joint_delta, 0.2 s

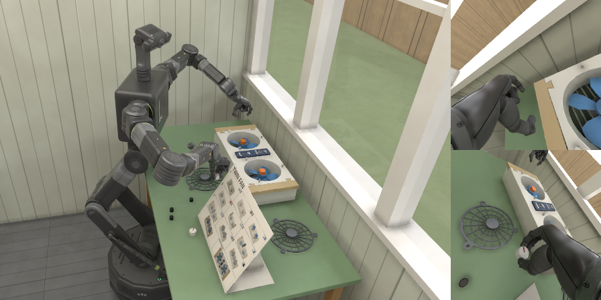R joints 85 56 -107 127 66 -39 13, 342 -112 926, 0 -1 -100, 43 90 -1, 21, tips 14 28 124, 24 65 125, 6 64 126, -10 43 56, -22 42 51. L joints 108 78 -124 118 46 -67 88, 426 422 961, 0 0 -100, -82 -57 0, 39, tips 15 -10 115, 15 -84 117, 7 -43 74, -10 -40 66, -22 -39 59. Torso joints 351. Base. Camera 450 -1569 2006, -4 84 -54, 99 9 6

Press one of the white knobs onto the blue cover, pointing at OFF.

R475381564485345379807485t503522493i498487496m500491497r500500500l500500500 L512543498492507543412501t500500500m500500500r500500500l500500500 B500500500
